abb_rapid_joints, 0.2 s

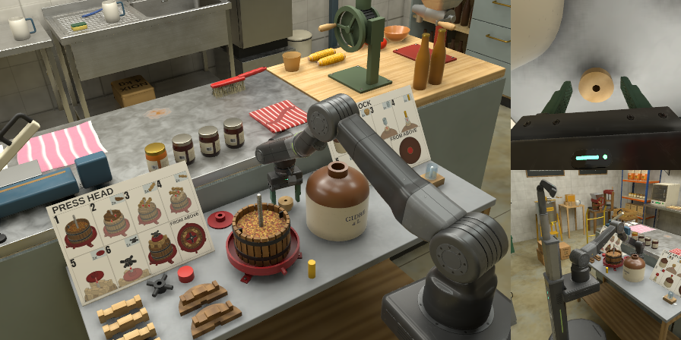R joints -12 75 46 0 59 18, 745 86 794, 0 0 -100, 11 99 0, 76. Torso joints 510. Base. Camera -474 692 1828, 77 -32 -55, -42 -90 -7
MoveAbsJ [-12.5,75.3,45.7,0.2,59.0,18.4], vmax, fine, tool0;
g_MoveTo 76.0;
Set_torso [509.8];
Set_base [0.0,0.0,0.0];

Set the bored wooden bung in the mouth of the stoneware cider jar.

MoveAbsJ [-12.5,75.3,45.6,0.2,59.1,18.5], vmax, fine, tool0;
g_MoveTo 36.0;
Set_base [-0.1,0.2,0.0];
